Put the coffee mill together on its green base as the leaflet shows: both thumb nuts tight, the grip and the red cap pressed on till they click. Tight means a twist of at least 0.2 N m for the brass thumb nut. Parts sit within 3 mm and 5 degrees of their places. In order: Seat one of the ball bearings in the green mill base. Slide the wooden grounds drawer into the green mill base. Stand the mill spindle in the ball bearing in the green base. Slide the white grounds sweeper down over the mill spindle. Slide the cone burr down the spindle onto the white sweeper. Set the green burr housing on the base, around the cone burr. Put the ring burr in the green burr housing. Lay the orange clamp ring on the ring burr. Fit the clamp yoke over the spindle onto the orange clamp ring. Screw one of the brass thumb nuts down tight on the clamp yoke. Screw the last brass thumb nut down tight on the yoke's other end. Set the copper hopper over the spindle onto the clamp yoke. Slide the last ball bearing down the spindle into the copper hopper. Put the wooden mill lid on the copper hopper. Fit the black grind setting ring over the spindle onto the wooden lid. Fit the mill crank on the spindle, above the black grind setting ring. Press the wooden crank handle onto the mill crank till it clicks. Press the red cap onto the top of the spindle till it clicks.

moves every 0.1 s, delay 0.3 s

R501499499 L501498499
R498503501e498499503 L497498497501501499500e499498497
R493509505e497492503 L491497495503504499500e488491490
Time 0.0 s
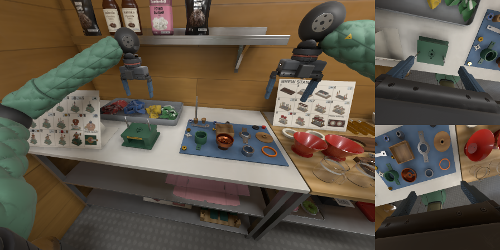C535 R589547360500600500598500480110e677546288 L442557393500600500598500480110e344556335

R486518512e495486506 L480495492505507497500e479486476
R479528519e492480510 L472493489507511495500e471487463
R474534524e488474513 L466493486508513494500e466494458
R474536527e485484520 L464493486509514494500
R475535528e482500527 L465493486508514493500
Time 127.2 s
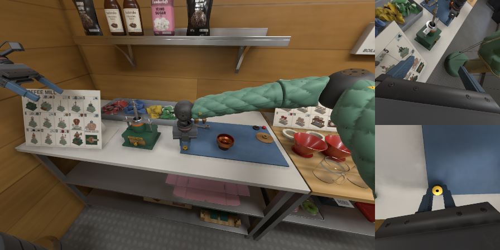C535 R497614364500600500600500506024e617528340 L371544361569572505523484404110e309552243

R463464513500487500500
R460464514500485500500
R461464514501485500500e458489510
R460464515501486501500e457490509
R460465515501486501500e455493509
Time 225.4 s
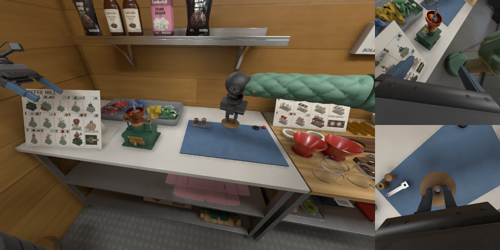C535 R551587388514596522586499449027e654527315 L371545361569572505523484404110e309552243

R450480498500495500500e461489527
R450479498500495500500e460489526
R450478498501495500500e458489525
R450480498501495500500e457489523
R451480498500495501500e456490521
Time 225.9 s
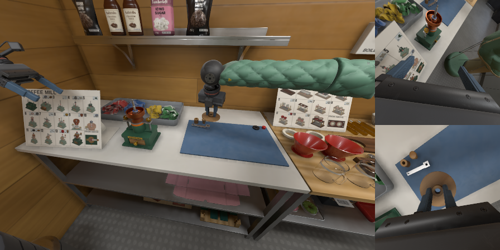C535 R524577387512597523590499457027e635520328 L371544361569572505523484404110e309552243

R450479499500495501500
R451479498500496500500
R450480498500496500500
R450480498501495500500
R450479498501495501500
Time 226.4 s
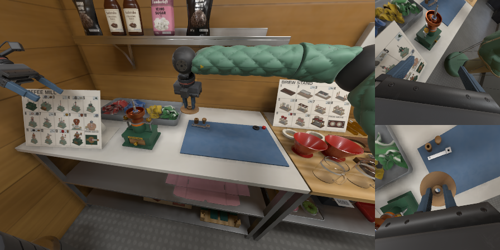C535 R494566386510597524594499465027e613513337 L371544361569572505523484404110e309552243

R450478498500495501500
R449479498500495500500
R451481498501495500500
R450481498501495500500e448491505
R451483498500495500500
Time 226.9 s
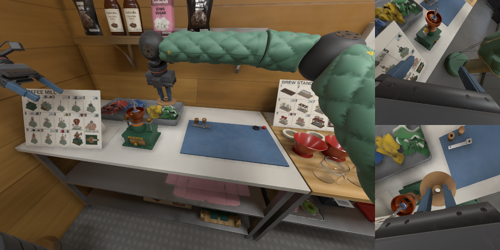C535 R470557386508597524596499473027e589508343 L371544361569572505523484404110e309552243

R451491498500496501500
R453500498501496501500
R463504498501496500500
R478503498
R489501499500499501500
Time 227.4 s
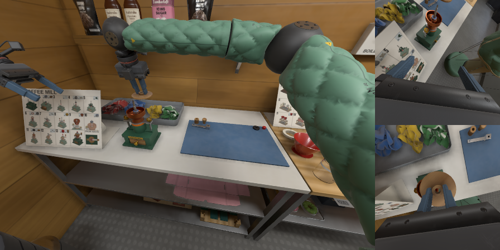C535 R443551385506597525598499481027e564505344 L372544361569572505523484404110e310552244

R495500499500499501500
hold
hold
hold
R501501498
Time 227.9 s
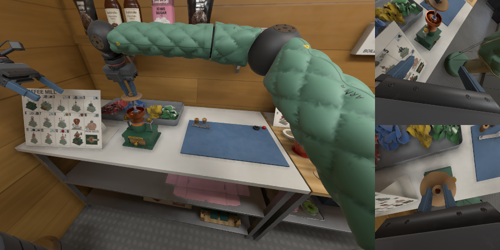C535 R436553385505597525599499484027e558506344 L372544361569572505523484404110e310552244

R501505498
R501512499
R501518499
R501523499
R501526498
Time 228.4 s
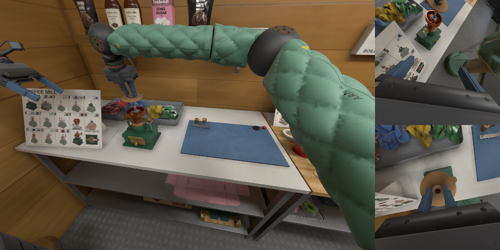C535 R436557385505597525599499484027e558507345 L372544361569572505523484404110e310552244

R501523498
R501517499
R501510498
R501505498
hold
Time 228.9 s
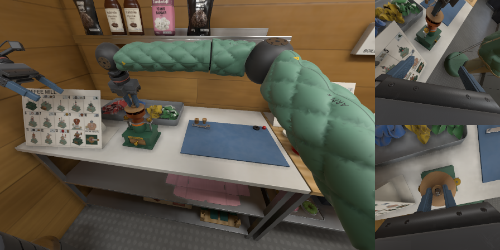C535 R436568385505597525599499484027e559513347 L372544361569572505523484404110e310552244

R501500499
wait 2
R501500499501500500515
hold
R501500499500500500500
hold
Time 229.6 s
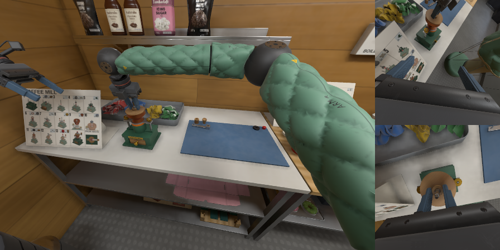C535 R436570385505597526599499484027e559514347 L372544361569572505523484404110e310552244

R500496497
R499491492
R500482488
R502472485
R509465489500501500500
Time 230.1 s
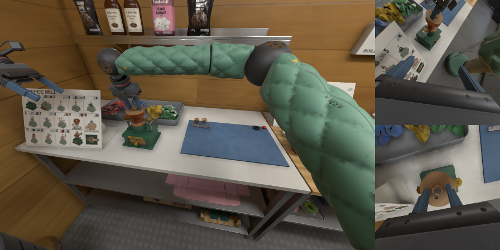C535 R436570384505596526599499484042e559513347 L372544361569572505523484404110e310552244

R519463495500502500500
R532472502500503500500
R543488506500504500500
R550502508500505500500
R552511508500505500500
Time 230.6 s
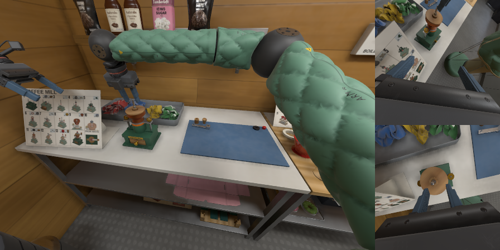C535 R442554380505596526598499482042e566505344 L372544361569572505523484404110e310552244

R551515507500505500500
R552517507500505500500
R551516507500505500500
R552517508499505500500
R551516508499504500500e536511493
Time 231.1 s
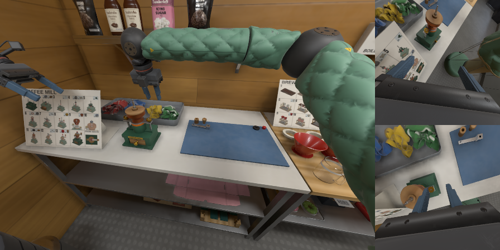C535 R467558385507596526596500474042e589509343 L372544361569572505523484404110e310552243

R552517508500505500500
R551516507500505500512
R551517507500505500500
R551516507500505500500
R552516508500505500500
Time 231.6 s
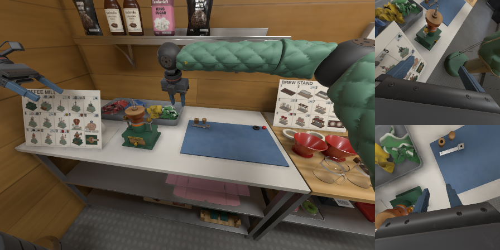C535 R494568390509596525594500465042e612515338 L371544361569572505523484404110e309552243

R553517508500505499500
R552517508500504499500
R551516508500505500500e530511484
R551516507500505500500
R551516507500505500500
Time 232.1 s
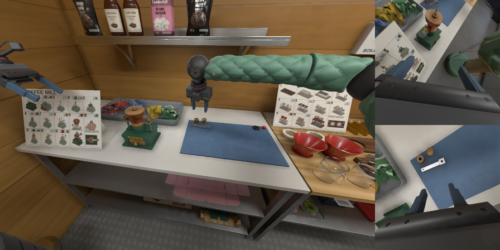C535 R521578395512596524590500457054e633522330 L371544361569572505523484404110e309552243

R552517507500505500500
R551516508500505500500
R552516508500505500500
R551516508501504500500
R552517507501504500500e521511482
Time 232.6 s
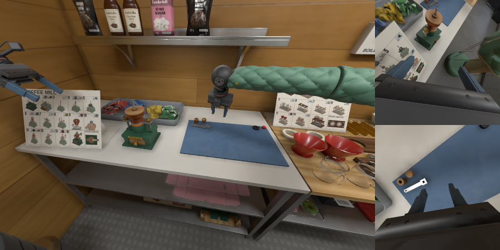C535 R548587400513597522586500449054e649529319 L371544361569572505523484404110e309552243

R551517507500505500500
R552516508500505500500
R552517508500505500500
R551516508500505500500
R551516508500505499500
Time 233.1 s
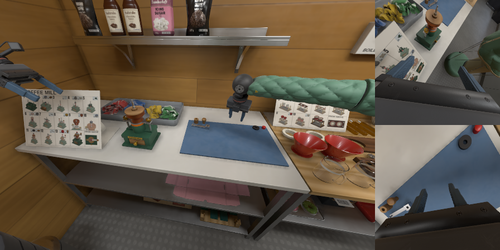C535 R575597405515597521582500442054e662535308 L371544361569572505523484404110e309552243

R549516507501505499500e510509489
R543514506501504500500
R531509504500503500500
R517504502
R508501500
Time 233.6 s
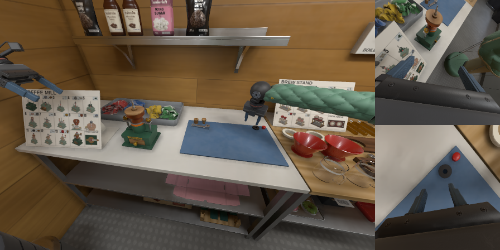C535 R601607410517596520576500435054e670540299 L370545361569572505523484404110e308552243

R504500499
R502499499
hold
hold
R501503500
